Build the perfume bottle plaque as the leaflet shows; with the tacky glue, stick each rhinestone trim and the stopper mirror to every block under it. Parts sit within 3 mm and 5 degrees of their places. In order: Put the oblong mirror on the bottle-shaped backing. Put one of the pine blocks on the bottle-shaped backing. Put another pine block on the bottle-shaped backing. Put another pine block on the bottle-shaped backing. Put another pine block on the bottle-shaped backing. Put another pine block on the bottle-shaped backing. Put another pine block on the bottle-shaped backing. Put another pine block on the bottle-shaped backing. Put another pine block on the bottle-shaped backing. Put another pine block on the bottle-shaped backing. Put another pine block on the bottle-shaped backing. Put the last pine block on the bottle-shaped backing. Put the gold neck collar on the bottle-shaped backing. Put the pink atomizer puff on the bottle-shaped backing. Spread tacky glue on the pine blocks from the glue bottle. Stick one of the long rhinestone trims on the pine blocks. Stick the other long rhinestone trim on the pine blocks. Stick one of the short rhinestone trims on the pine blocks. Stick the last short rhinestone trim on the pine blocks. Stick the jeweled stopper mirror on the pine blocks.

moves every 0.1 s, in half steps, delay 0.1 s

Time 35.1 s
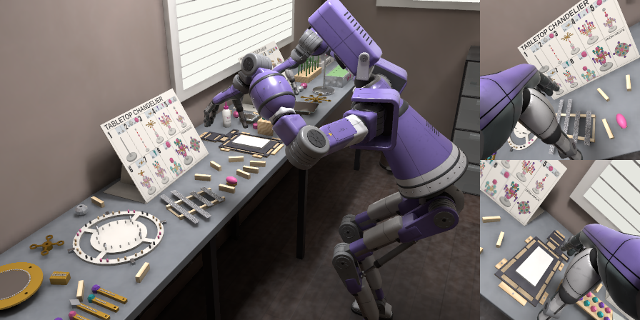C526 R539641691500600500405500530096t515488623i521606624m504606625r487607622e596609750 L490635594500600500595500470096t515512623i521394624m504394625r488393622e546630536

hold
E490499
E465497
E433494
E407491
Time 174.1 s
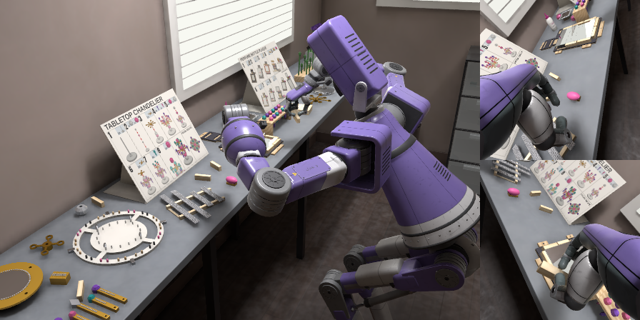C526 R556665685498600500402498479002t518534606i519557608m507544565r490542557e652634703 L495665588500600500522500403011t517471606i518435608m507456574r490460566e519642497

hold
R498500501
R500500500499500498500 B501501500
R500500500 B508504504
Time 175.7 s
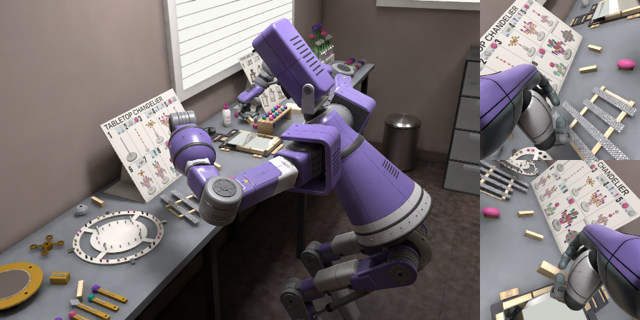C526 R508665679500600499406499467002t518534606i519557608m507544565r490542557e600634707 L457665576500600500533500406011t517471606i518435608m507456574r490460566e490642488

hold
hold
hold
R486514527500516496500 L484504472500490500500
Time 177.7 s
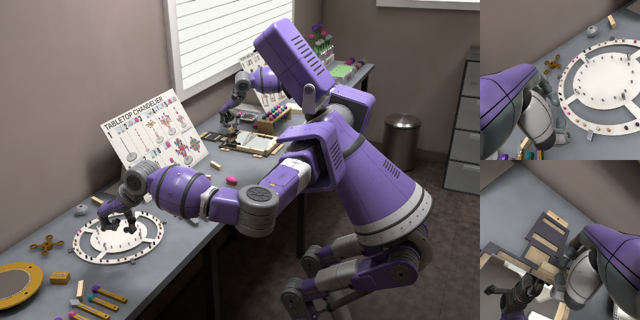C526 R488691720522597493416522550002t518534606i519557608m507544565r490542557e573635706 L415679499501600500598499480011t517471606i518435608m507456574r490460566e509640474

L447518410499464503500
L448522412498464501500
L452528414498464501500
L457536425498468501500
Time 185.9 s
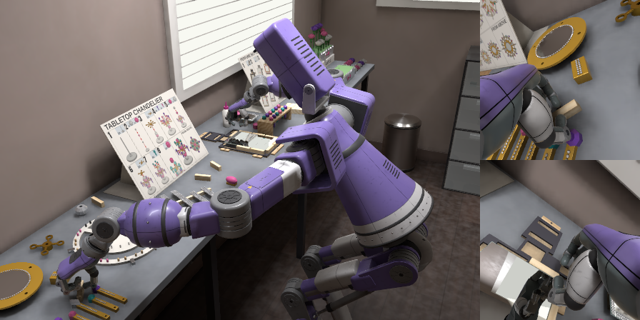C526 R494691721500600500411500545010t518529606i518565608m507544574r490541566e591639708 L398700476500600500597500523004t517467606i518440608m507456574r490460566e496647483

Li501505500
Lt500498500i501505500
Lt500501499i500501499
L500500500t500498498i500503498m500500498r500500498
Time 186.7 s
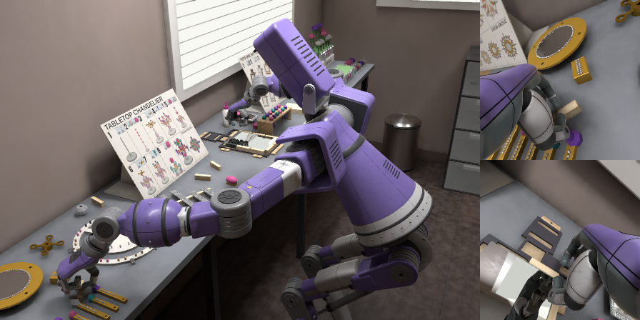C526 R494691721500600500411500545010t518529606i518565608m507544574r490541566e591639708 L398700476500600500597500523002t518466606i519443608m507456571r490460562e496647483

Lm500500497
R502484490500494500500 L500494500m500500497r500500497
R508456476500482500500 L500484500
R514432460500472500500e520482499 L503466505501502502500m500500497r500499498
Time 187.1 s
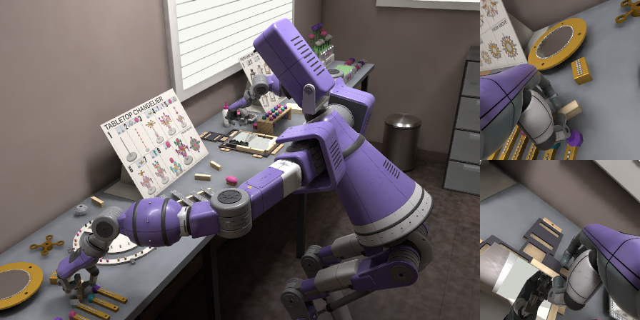C526 R494686719500600500408500540010t518529606i518565608m507544574r490541566e592638708 L398698476500600500597500523002t518466606i519443608m507456567r490460559e496647482

R518420445500466500500e521478497 L507446514501508502500e505490493
R521418434500462500500 L515438535503518501500e517486485
R524420426499460498500 L526442563503526501500r500499499
R525420423499460498500 L536456587504530503500
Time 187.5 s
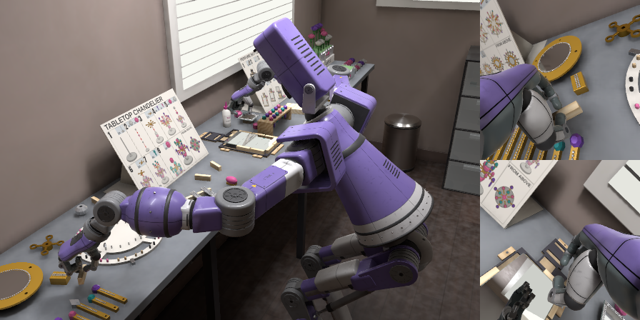C526 R499669705500600500401500514010t518529606i518565608m507544574r490541566e596634707 L401686484499600501599501511002t518466606i519443608m507456565r490458558e500644479

R524424422499460498500 L542480600504532503500
R524424422499460498500 L544496605504532503500
R524424422497460499500 L544502603503530501500
R523426424497462499500 L546502609504532500500
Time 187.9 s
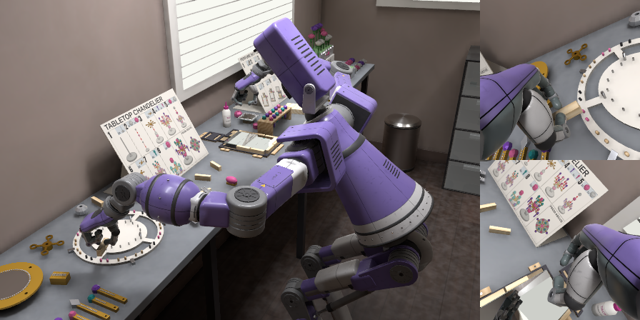C526 R504652688500600500401500484010t518529606i518565608m507544574r490541566e596630707 L410684506497600503599504488002t518466606i519443608m507456565r490458557e506642476

R520438437499468498500e476490501 L544500608505532502500
R514456455500476500500 L543502606505532502500
R506482479 L543502606505530502500
L544500610504532503500
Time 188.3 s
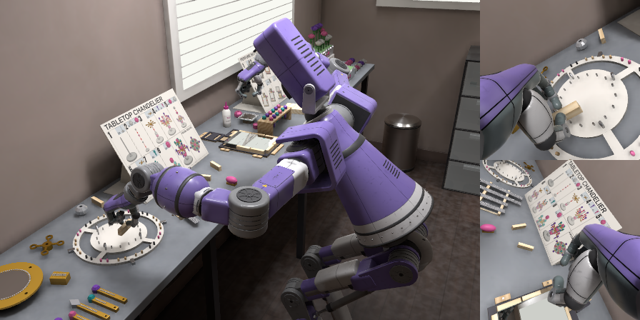C526 R508643678500600501406500467010t518529606i518565608m507544574r490541566e593629707 L421684533496600507593507463002t518466606i519443608m507456565r490458557e506642476

L544500605503530501500
L544502608504532500500
L542502604505532502500
L544500605504530503500e466504521
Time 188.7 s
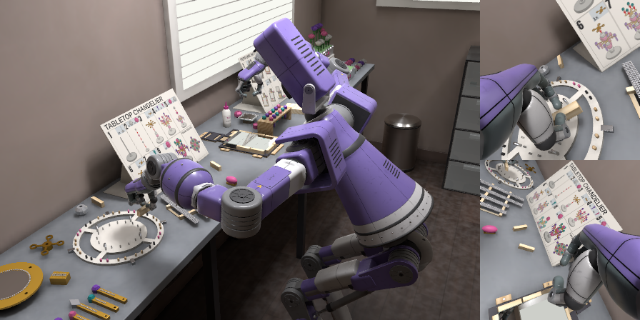C526 R508643678500600500406500467010t518529606i518565608m507544574r490541566e593629707 L429684553496599510583509444002t518466606i519443608m507456565r490458557e501644479

L544498603504530503500
L543498606504532503500
L543502606503530501500
L543500606504530503500
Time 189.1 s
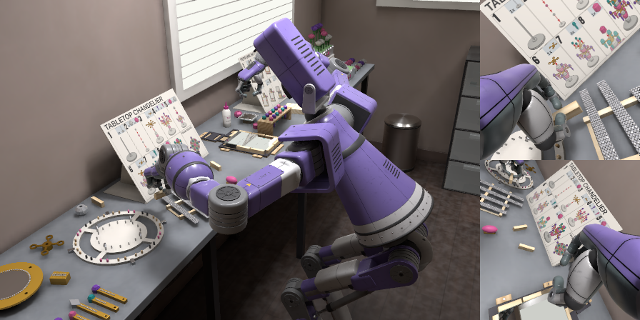C526 R507643678500600500406500467010t518529606i518565608m507544574r490541566e593629707 L438684576497599512568511428002t518466606i519443608m507456565r490458557e492646487

L544500608504532503500
L543500602504530503500
L544500603504530503500e455512562
L542500604504530503500e455508568
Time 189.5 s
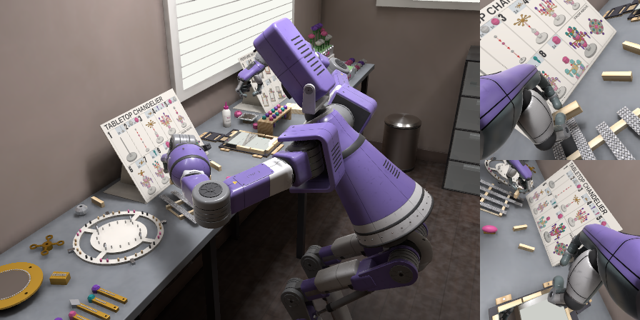C526 R507643678500600500406500467010t518529606i518565608m507544574r490541566e593629707 L449684602498599515547515413002t518466606i519443608m507456565r490458557e481650500

L543500606504530503500e457510576
L543500606504532503500e461512584
L542500604505530502500e467514587
L543500606505530502500e471512592
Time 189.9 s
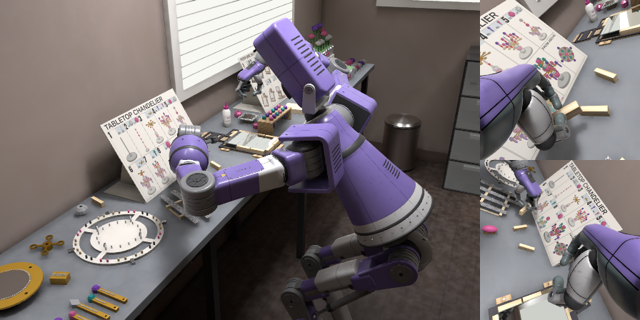C526 R508643678500600500406500467010t518529606i518565608m507544574r490541566e593629707 L457684622500598518528517405002t518466606i519443608m507456565r490458557e472652518

L543500606504530503500e477508594
L543500602504530503500e484506595
L544500605504532505500e489506601
L544500608504530505500e496506606
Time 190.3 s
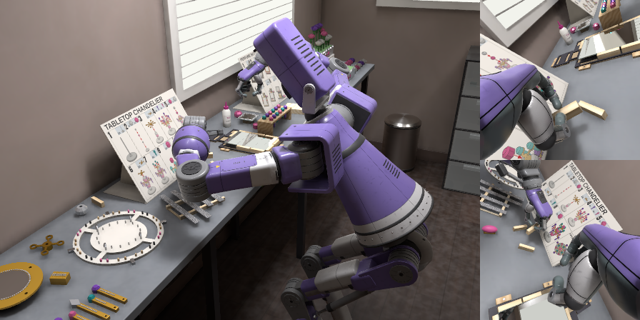C526 R507643678500600500406500467010t518529606i518565608m507544574r490541566e593629707 L467684646502598519504519402002t518466606i519443608m507456565r490458557e468653539

L542500604504528503500e504504605
L543498606504530503500e513504609
L543498606504530505500e523504611
L541502602504530505500e533504609
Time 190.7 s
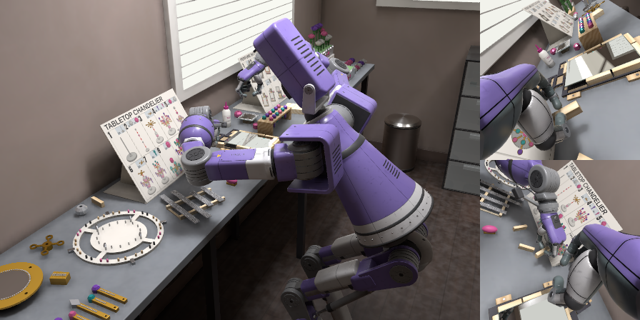C526 R508643678500600500406500467010t518529606i518565608m507544574r490541566e592629707 L476684669504598521482521404002t518466606i519443608m507456565r490458557e471654563

L541508607504532503500e547506615
L536522592504528503500e550508603
L529540568504522503500e544506577
L517538543504514503500e532502547
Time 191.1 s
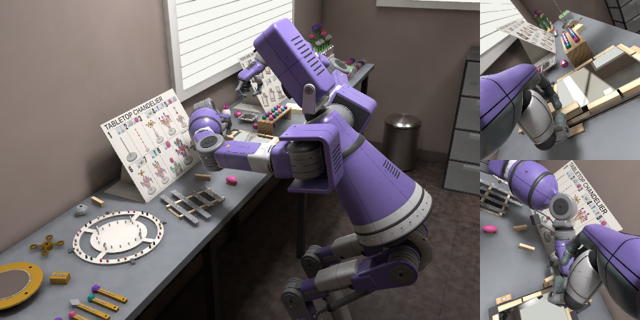C526 R508643679500600500406500467010t518529606i518565608m507544574r490541566e592629707 L484689688508597521461522411002t518466606i519443608m507456565r490458557e481655586

L504518518
hold
hold
Lt499497499
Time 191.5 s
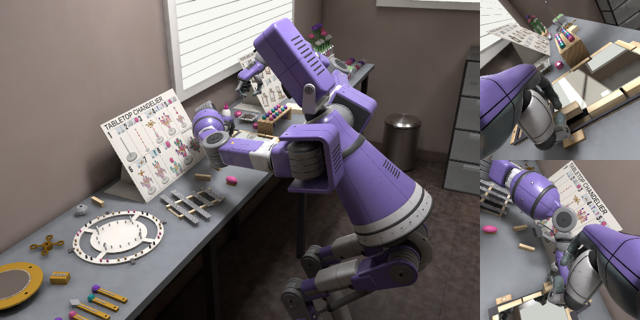C526 R507643678500600500406500467010t518529606i518565608m507544574r490541566e593629707 L485691691507597522459523412002t518466606i519443608m507456565r490458557e483655588

L499504498502500499500
L499508498505502496500
L496510497508502494500e496510491
L496512497508502494500e494508487
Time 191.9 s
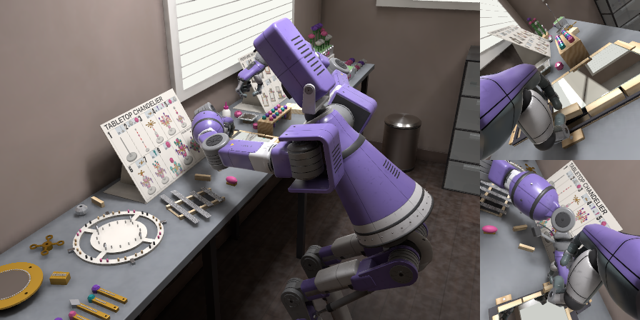C526 R508643678500600500406500467010t518529606i518565608m507544574r490541566e593629707 L485692690510596525459527413002t517466607i519443608m507456565r490458557e482657587

L496512497508502494500e495510489
L500514500508500494500e497512493
L500514500e497508495
L503514501502500499500e500504500
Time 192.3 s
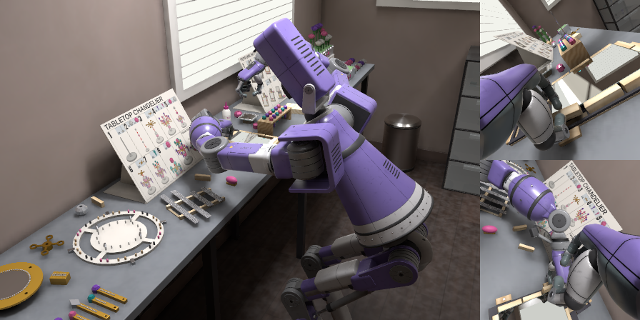C526 R507643678500600500406500467010t518529606i518565608m507544574r490541566e593629707 L484695690514594530460533415002t517466607i519444608m507456565r490458557e482659585

R500500500 L502512504e502500504
L501508502e500496504
L500506500e500496500
L502504499e497494499
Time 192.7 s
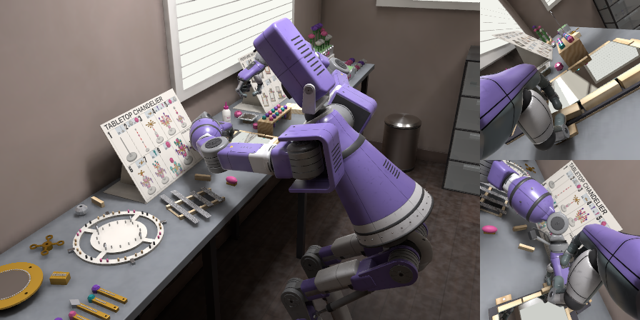C526 R507643678500600500406500467010t518529606i518565608m507544574r490541566e593628707 L485697691514594530459533415002t517466607i519444608m507456565r490458557e482658585

Le497494499
L501500497
L501500497499500498500
L499502498497500495500
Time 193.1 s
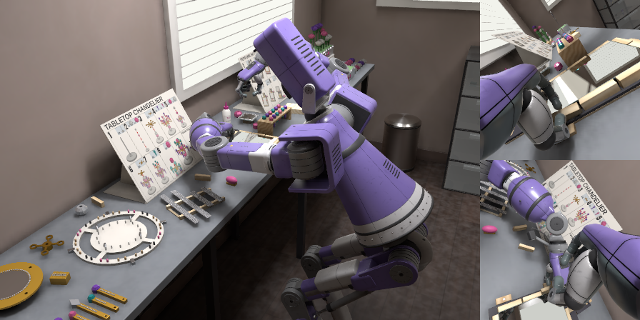C526 R507643678500600500406500467010t518529606i518565608m507544574r490541566e593629707 L485697690515594530460533415002t517467607i519444608m507456565r490458557e481658585

L498502501497500493500
L498502501494502492500
L498502501491500495500
L499502503489500501500
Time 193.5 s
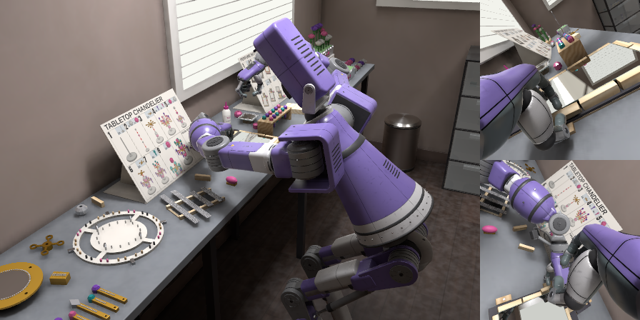C526 R507643678500600500406500467010t518529606i518565608m507544574r490541566e593629707 L485698690519595526461531413002t517467607i519444608m507456565r490458557e483657588

L499500503487500504500
L502502504481500507500t501496497
L503502505478500510500
L503502505478500510500
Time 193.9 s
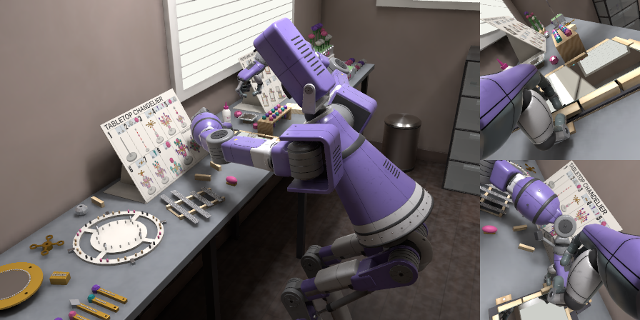C526 R507643678500600500406500467010t518529606i518565608m507544574r490541566e592629707 L485698691513598511460516410002t518467607i519444607m507456565r490458557e487652594

L503502505484500508500
hold
hold
hold
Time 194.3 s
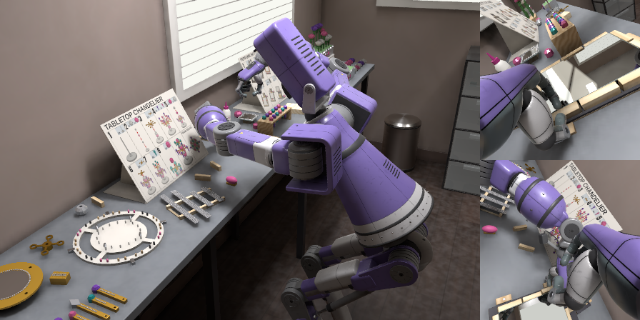C526 R507643678500600500406500467010t518529606i518565608m507544574r490541566e593629707 L485698691511599506459510409002t518466607i519443608m507456565r490458557e490650598

hold
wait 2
L500502500
hold
hold
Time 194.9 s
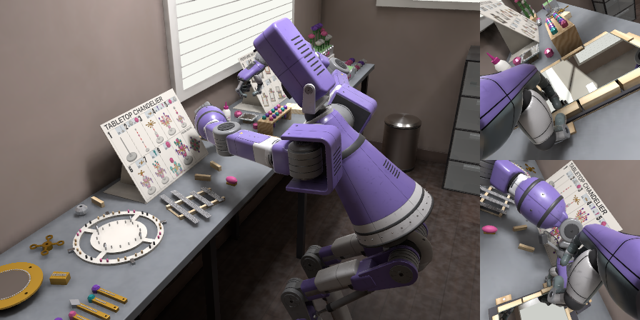C526 R507643678500600500406500467010t518529606i518565608m507544574r490541566e593629707 L485698691511599506459510409002t518466607i519443608m507456565r490458557e490650598

hold
L500500500496500502500
L498500501492500502500
L499500503489500501500
